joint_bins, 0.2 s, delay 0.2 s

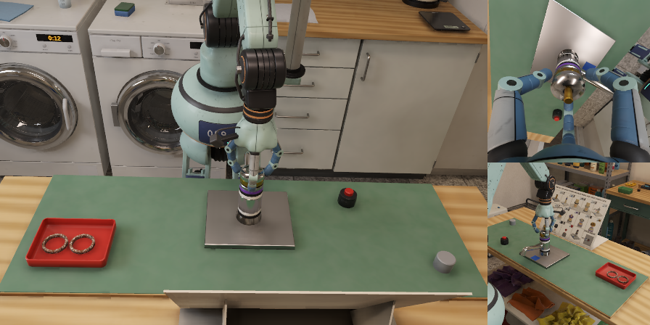R joints -8 18 110 -2 44 -166, 434 65 151, -1 -1 -100, -100 7 1, 59, tips 0 -38 146, 33 19 146, -32 18 146. Torso joints 280. Base. Camera 1176 -7 764, -79 5 -62, 3 100 5

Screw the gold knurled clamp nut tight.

128 128 128 128 128 128 88 128 129 128 128 128 128 128 128 128 128 128 128 128
